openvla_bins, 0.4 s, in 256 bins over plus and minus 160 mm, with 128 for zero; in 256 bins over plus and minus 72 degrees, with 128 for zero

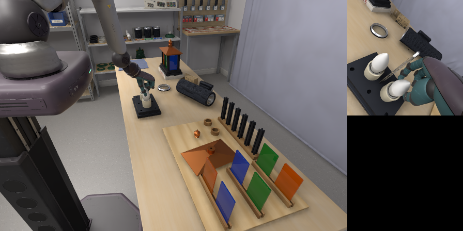R -143 -123 992, 1 81 59, 76 -39 52, 6, tips 0 33 124, 28 64 125, 7 45 70, -10 42 61, -22 41 56. Base. Camera 578, 1 -83 -56

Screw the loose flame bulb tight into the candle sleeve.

128 128 128 128 128 128 0 135 128 127 123 130 128 128 128 128 128 128 128 128 128 128 128 128 128
